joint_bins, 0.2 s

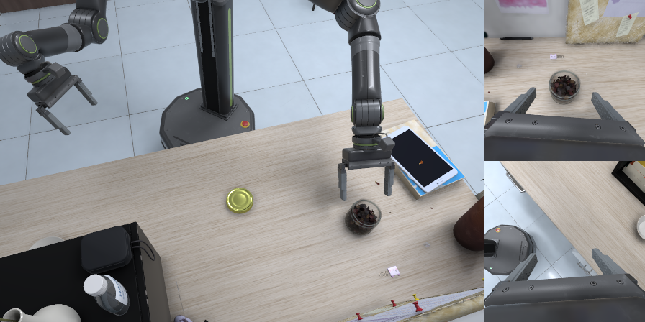R joints 49 -9 72 24 -110 108, 600 21 919, -2 42 -91, 99 16 5, 110. L joints -17 73 69 65 -25 21, 395 795 849, 57 41 -71, 58 -81 0, 110. Torso joints 707. Camera 902 692 1611, -48 -25 -84, -49 87 1

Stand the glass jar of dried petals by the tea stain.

128 128 128 128 128 128 255 153 111 101 137 123 91 255 128
